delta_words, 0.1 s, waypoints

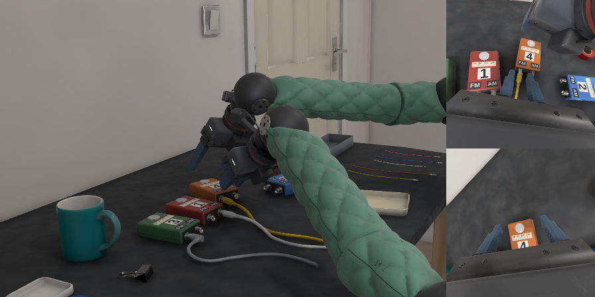R -42 346 1275, -48 80 36, 78 20 59, 80. L 5 354 1156, -46 64 61, 80 1 60, 25. Camera 416, -1 24 97, 100 4 0

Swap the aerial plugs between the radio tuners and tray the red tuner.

R left 3 down 2 near 2 tipaway 0 L right 1 down 1 away 2 tipaway 0
